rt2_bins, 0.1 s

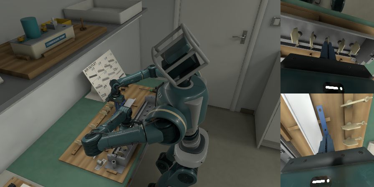R 515 -174 864, 0 1 -100, 100 0 0, 3. L 311 82 884, 0 0 -100, 0 100 0, 2. Base. Camera -109 844 1828, 32 -75 -58, -93 -37 -3

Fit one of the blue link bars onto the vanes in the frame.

0 128 128 128 128 128 128 255 128 128 126 128 128 128 255 128 128 128
